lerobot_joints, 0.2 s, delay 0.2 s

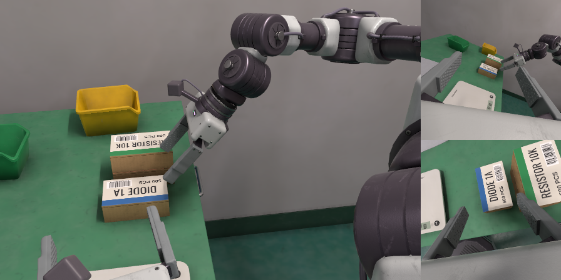R joints 69 31 -69 110 -67 -31 -72, 562 -15 117, 45 45 -77, 71 -71 0, 92. L joints -34 40 63 144 -49 17 -98, 369 300 289, 80 -60 -7, -59 -80 11, 104. Torso joints 680. Camera 57 519 659, 50 -66 -56, -80 -60 -1
{"right_j1.pos": 69.2, "right_j2.pos": 30.9, "right_j3.pos": -68.5, "right_j4.pos": 110.4, "right_j5.pos": -67.2, "right_j6.pos": -30.9, "right_j7.pos": -72.2, "right_grip.pos": 88, "left_j1.pos": -34.5, "left_j2.pos": 39.5, "left_j3.pos": 63.0, "left_j4.pos": 144.0, "left_j5.pos": -48.6, "left_j6.pos": 17.2, "left_j7.pos": -97.6, "left_grip.pos": 100, "t1.pos": 679.6}

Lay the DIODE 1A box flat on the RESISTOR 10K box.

{"right_j1.pos": 66.7, "right_j2.pos": 28.4, "right_j3.pos": -69.6, "right_j4.pos": 103.9, "right_j5.pos": -62.4, "right_j6.pos": -32.0, "right_j7.pos": -79.1, "right_grip.pos": 88, "left_j1.pos": -34.5, "left_j2.pos": 39.5, "left_j3.pos": 63.0, "left_j4.pos": 144.0, "left_j5.pos": -48.6, "left_j6.pos": 17.2, "left_j7.pos": -97.6, "left_grip.pos": 100, "t1.pos": 679.5}
